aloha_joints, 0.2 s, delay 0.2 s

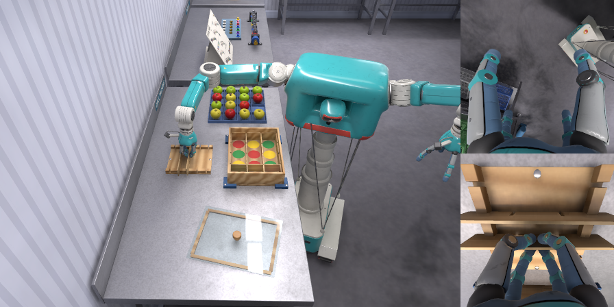R joints 51 85 -52 80 -87 83 33, 455 -563 41, 1 1 -100, -90 44 -1, 8, tips 0 -12 123, 10 0 124, 0 10 124, -10 0 124. L joints 109 79 -82 85 -68 104 -59, 467 387 295, 0 0 -100, 0 -100 0, 126, tips 0 73 123, 73 0 123, 0 -73 123, -73 0 123. Torso joints 395. Base. Camera 1463 3 1067, -70 -26 -67, -34 94 0
[1.907, 1.383, -1.439, 1.490, -1.179, 1.822, -1.029, 1.00, 0.000, 0.073, 0.123, 0.073, 0.000, 0.123, 0.000, -0.073, 0.123, -0.073, 0.000, 0.123, 0.886, 1.481, -0.910, 1.395, -1.512, 1.450, 0.569, 0.07, 0.000, -0.012, 0.123, 0.010, 0.000, 0.124, 0.000, 0.010, 0.124, -0.010, 0.000, 0.124, 0.395, 0.000, 0.000, 0.000]

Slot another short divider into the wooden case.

[1.907, 1.383, -1.439, 1.490, -1.179, 1.822, -1.029, 1.00, 0.000, 0.073, 0.123, 0.073, 0.000, 0.123, 0.000, -0.073, 0.123, -0.073, 0.000, 0.123, 0.990, 1.539, -0.864, 1.437, -1.471, 1.598, 0.592, 0.00, 0.000, 0.020, 0.098, -0.028, 0.000, 0.084, 0.000, -0.031, 0.082, 0.032, 0.000, 0.082, 0.395, 0.000, 0.000, 0.000]
